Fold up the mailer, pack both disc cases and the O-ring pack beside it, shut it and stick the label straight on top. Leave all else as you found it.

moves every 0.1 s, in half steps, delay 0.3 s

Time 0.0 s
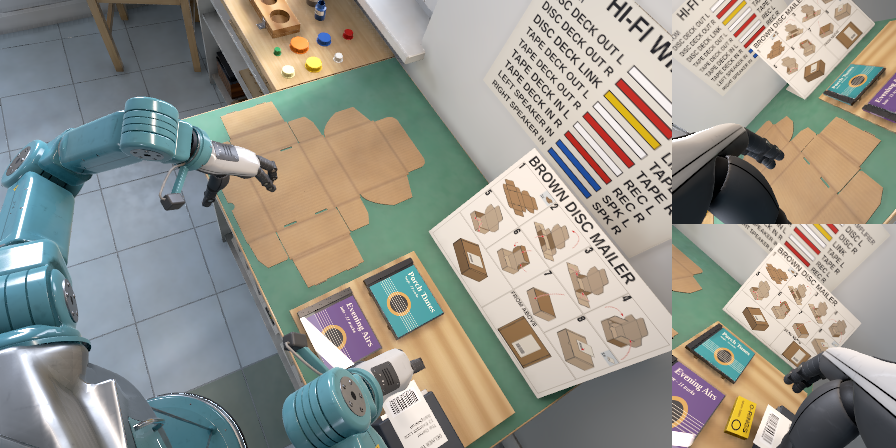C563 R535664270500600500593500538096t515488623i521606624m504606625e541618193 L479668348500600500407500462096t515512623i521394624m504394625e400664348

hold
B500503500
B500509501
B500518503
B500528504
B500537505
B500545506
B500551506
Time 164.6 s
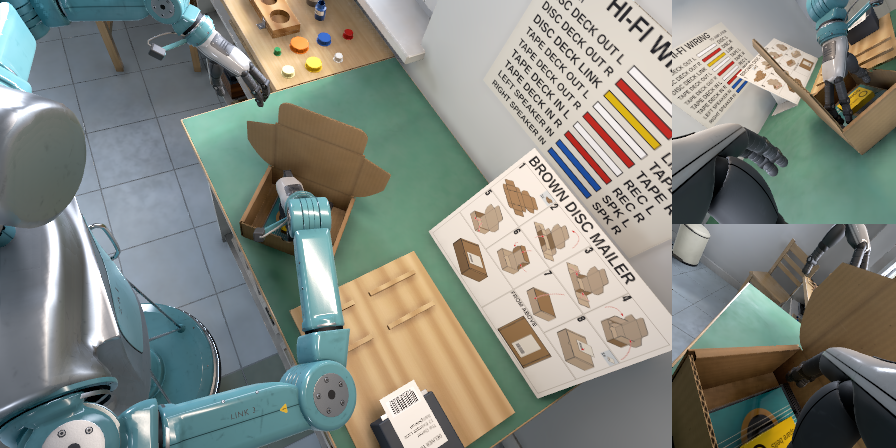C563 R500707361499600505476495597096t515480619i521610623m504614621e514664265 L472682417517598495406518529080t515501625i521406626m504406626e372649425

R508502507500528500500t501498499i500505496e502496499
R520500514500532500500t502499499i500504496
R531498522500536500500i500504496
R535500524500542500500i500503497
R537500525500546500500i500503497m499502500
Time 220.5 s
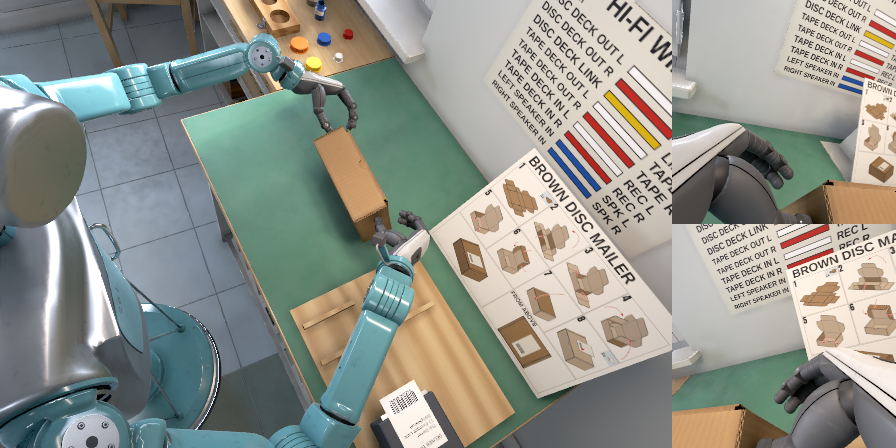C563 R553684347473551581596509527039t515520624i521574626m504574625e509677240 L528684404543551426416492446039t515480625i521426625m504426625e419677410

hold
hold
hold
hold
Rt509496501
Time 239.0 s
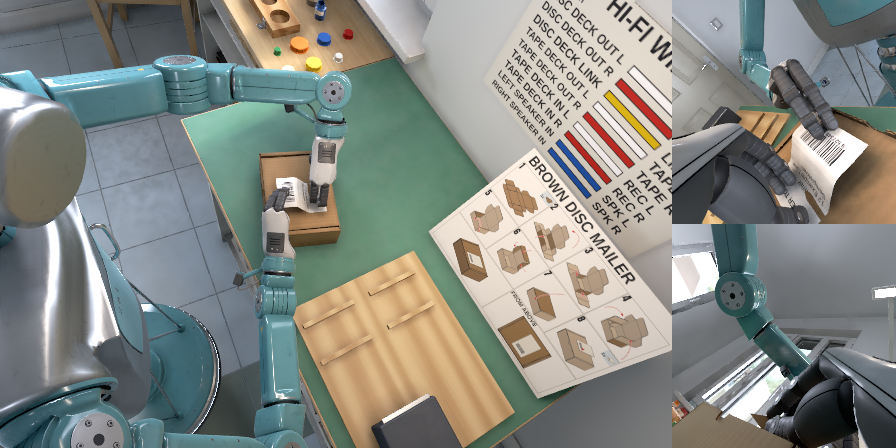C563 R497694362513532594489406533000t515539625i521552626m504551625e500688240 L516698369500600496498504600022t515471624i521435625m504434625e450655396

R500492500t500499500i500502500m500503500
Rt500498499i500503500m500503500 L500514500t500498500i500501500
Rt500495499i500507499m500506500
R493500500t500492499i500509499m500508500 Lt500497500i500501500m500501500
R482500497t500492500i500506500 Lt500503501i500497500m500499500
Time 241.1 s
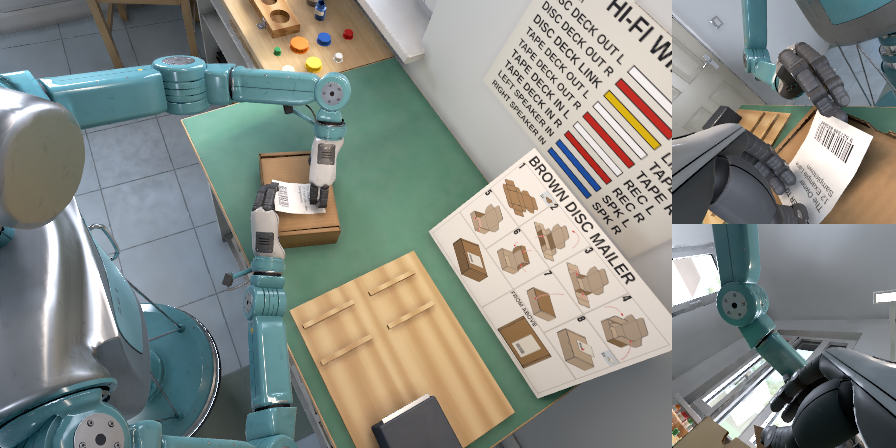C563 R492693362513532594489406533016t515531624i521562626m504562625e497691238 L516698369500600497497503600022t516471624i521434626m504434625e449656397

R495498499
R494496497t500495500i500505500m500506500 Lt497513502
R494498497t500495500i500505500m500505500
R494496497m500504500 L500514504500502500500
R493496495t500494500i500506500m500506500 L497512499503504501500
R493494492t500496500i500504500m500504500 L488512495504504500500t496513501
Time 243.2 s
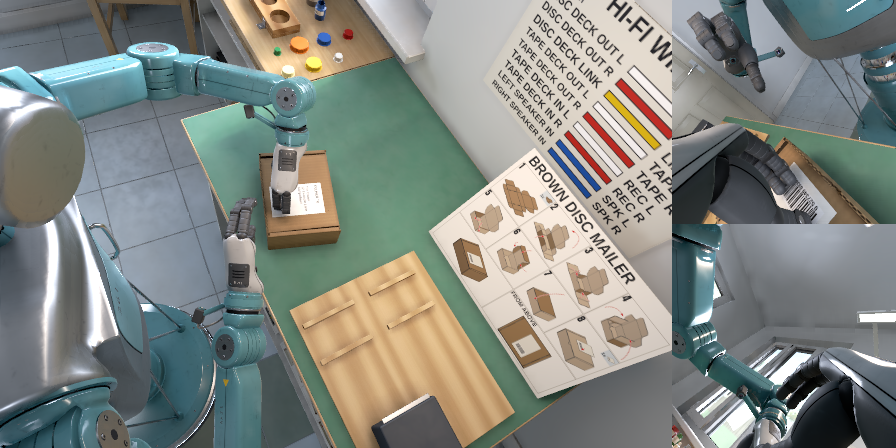C563 R483674339513532594489406534050t515514624i521580626m504580625e484693215 L498698365501600500500500600027t516475625i521434626m504434625e434662409

L496506498t497498499m500500501
L495496499498498501500t497495499i500505499m500502500
L497496499498498501500t498494498i500505498m500502499
Lt499496499i500504499
L502506499
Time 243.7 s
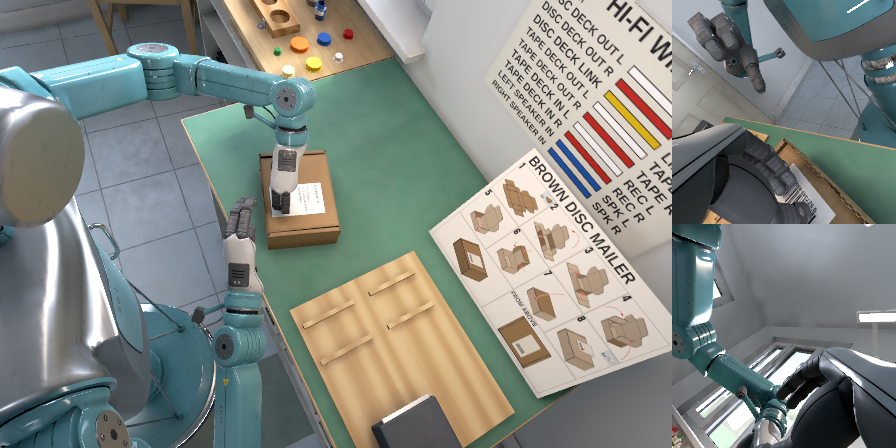C563 R483674339513532594489406533050t515514624i521580626m504580625e484693215 L497699364500600499500501600019t517470624i521436625m504435625e434662409

L503510501t499503502i500499502m500502501
L503508501t499501502i500501501m500503501
Lt499500502m500503501
L500502500t499500500i500502500m500501500
L500502500t499495499i500504499m500502499
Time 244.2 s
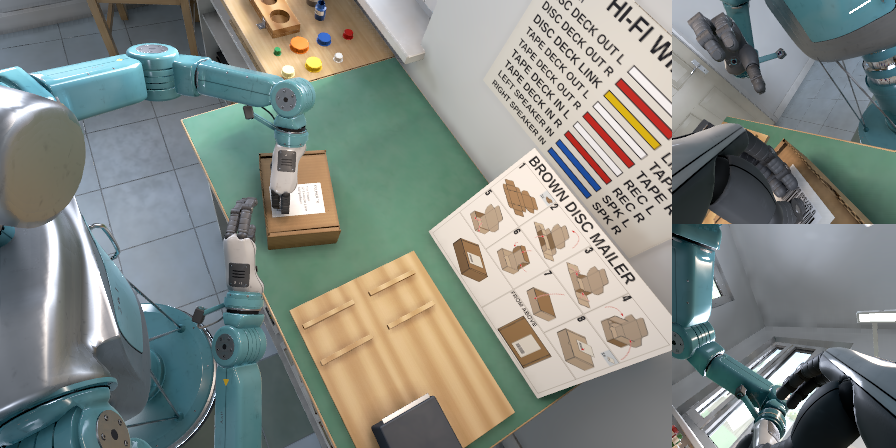C563 R483674339513532594489406533050t515514624i521580626m504580625e484693215 L497699364500600498499502600012t516465623i521440625m504438625e434662409

Lt499494498i500504499m500503499
hold
hold
R500498500 L518504503t500505502i500496501m500499501
Re506496499 L535506508
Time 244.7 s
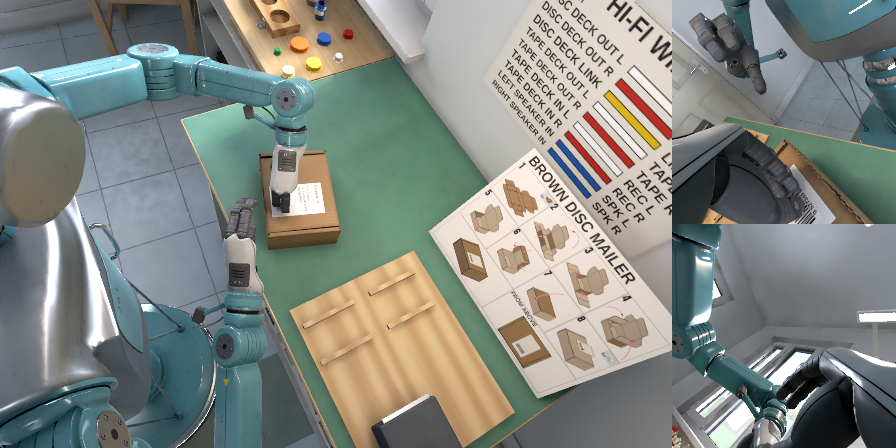C563 R483674339513532594489406533050t515514624i521580626m504580625e484693215 L497699364500600499499501600003t516461623i521445625m504442625e434662409

L544506509t499506502
L546508508t498506502
L546508508t497506501i501499500m500498501
L546508508t495506501i501499500
L546510508t494507501
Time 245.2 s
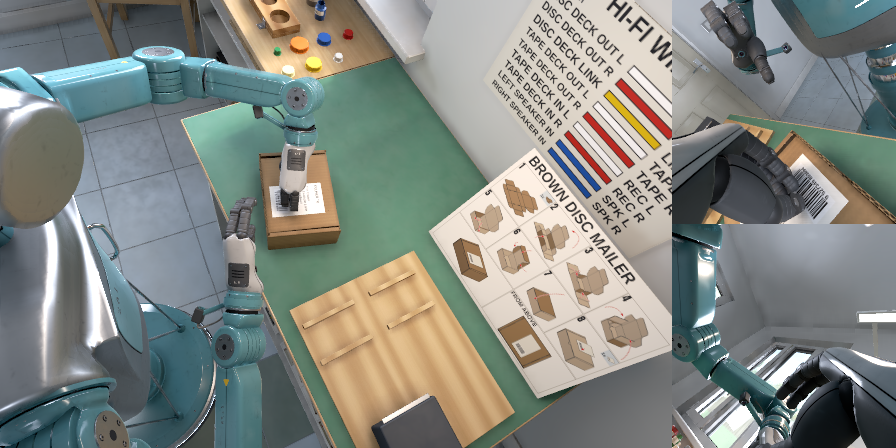C563 R483674339513532594489406533050t515514624i521580626m504580625e485693215 L503699365500600498499502600005t518462624i521442625m504442625e439661406

L544510509
L529510506t494507501i500501500
Lt494507501m499498501
Lt494507501
Lt494507501
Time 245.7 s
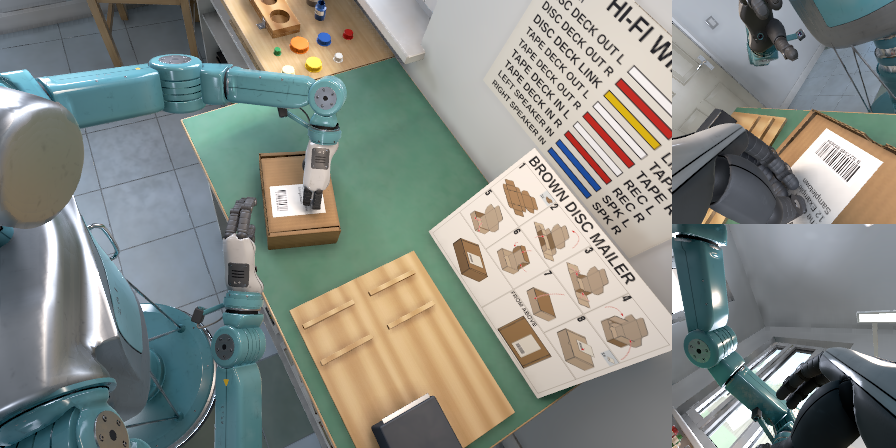C563 R483674339513532594489406533050t515514624i521580626m504580625e485693215 L515698367500600498499502600007t517463624i522441625m504442625e449656396

Lt494507502
Rt500494500i500505500m500505500 L503498505t494510502i500497500m500495501
Rt500489500i500511500m500511500 L503474505t494511502
Rt500484500i500515500m500515500 L496452514t497513500i500494500m500494500
Rt500482500i500517500m500517500 L483442535499502498500t503508499i500490500m500491499
Rt500482498i500517498m500517499 L476448558t504509499i500485500m500487499
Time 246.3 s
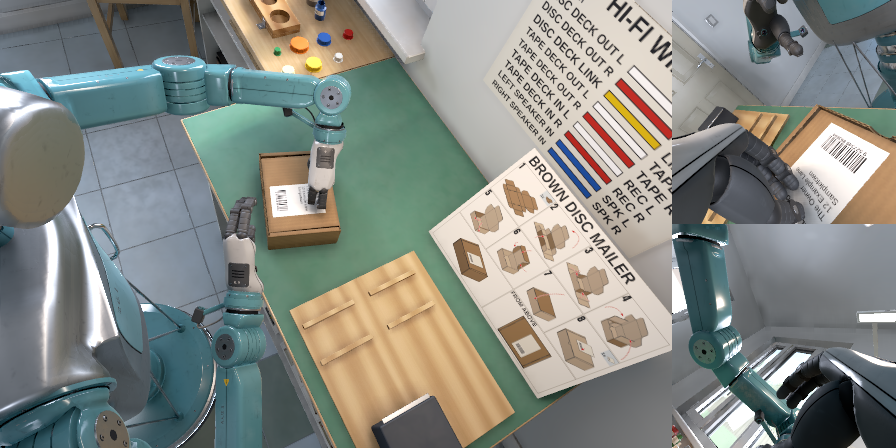C563 R483674339513532594489406533056t515512624i521582626m504582625e485693215 L516697367500600499499501600015t512470625i522440625m504439626e449656396

Rt500483495i500516495m500518496 L473452569t504511499i500483500m501484500
Rt500484493i500516492m500518493 L470454573t502515500i499482500m501483500e476470535
Rt500483491i500517489m500516491 L470454573t501517500i499482500m500483500e477468532
Rt499482487i500520485m500518487 L470454573t501518500i500482500m500482500e479470528
Rt499486489i500515487m500513489 L470456573t500518499i500483499m500482500e482472524
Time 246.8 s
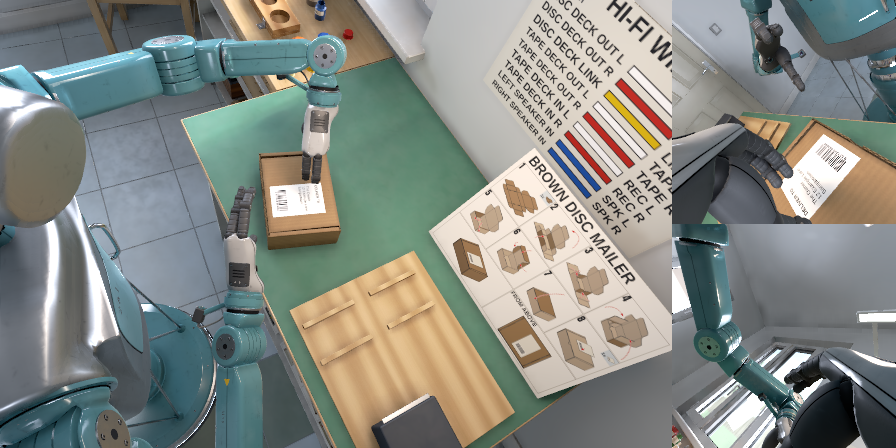C563 R483674339513532594489406533096t515483621i521609623m504612622e485693215 L510682382501600498500502600054t514487624i521419625m504419625e444649405

Rt500491492 L477466557t500517496i500484496m500482498
L488484528t500518493i500484493m500483494
Rt501498497 L497498506501500502500t500515492i500483490m500483491
Lt500516490i500482488m500485490
Lt498516488i500484488m500484488
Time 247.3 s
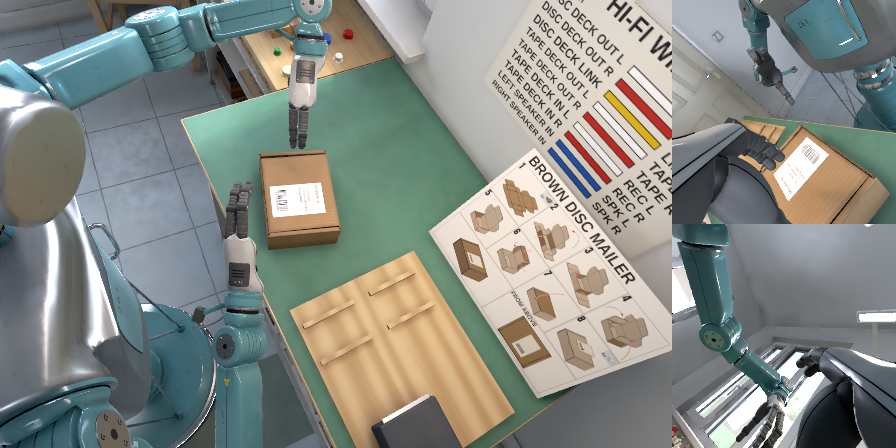C563 R483674339513532594489406533096t515464607i521630607m504630609e485693215 L503673397501600498500502600096t515516621i521392622m504391623e440642410

hold
Lt501506493
hold
R499498498
hold
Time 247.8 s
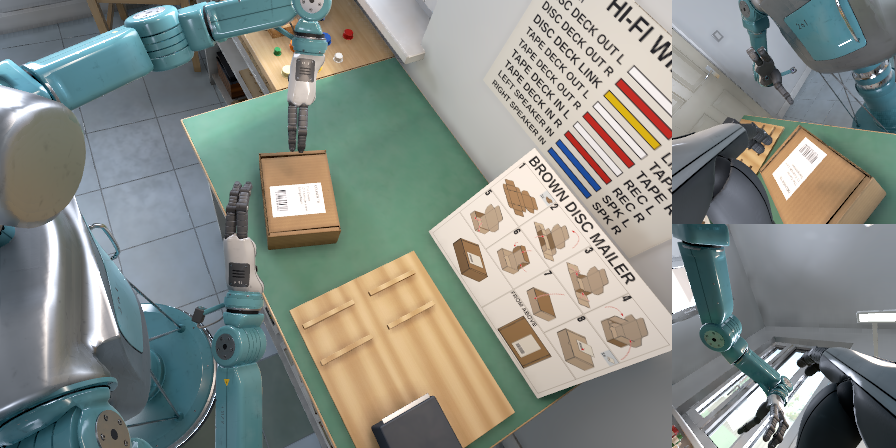C563 R483674339513532594489406533096t515464606i521630607m504630608e485693215 L503673397500600498500502600096t514536607i521371608m504370609e440642410

hold
hold
hold
hold
hold
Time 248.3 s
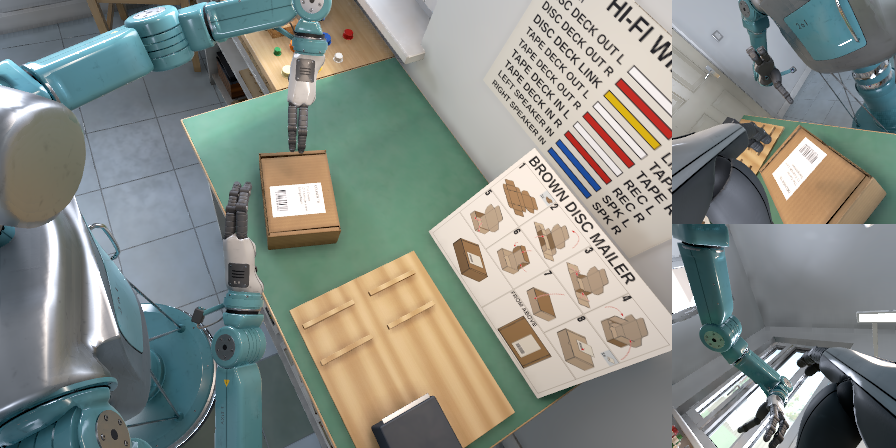C563 R483674339513532594489406533096t515464606i521630607m504630608e484693215 L503673397500600498500502600096t516536606i521371607m504370608e440642410

hold
hold
hold
hold
hold
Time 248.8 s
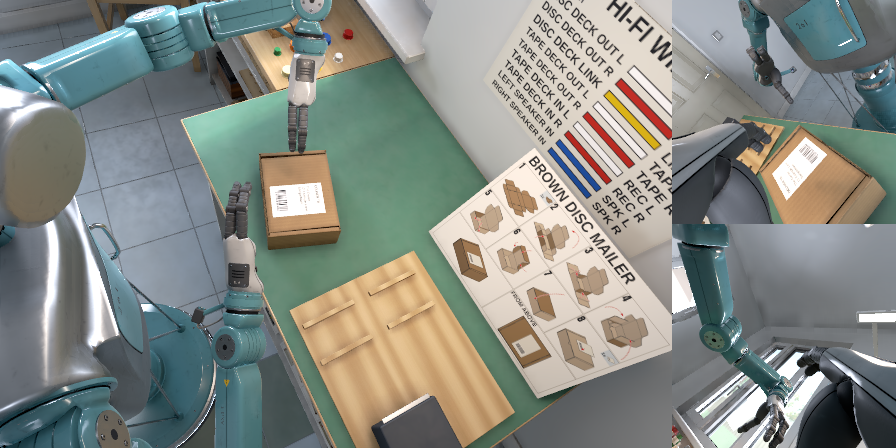C563 R483674339513532594489406533096t515464606i521630607m504630608e484693215 L503673397500600498500502600096t516536606i521371607m504370608e440642410

done
